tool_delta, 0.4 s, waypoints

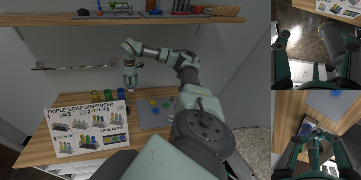R -31 420 518, 0 100 0, 12 0 -99, 6, tips 0 -10 146, 11 7 146, -9 5 146. L -401 211 68, 0 100 0, 65 0 76, 142, tips 0 82 147, 71 -41 147, -71 -41 147. Base. Head -50 41. Camera 694, 0 66 75, 100 0 0

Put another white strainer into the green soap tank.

R340475503500500500494t500516491i481489487m519489487 L500499500500500500500 B500500500 E500500
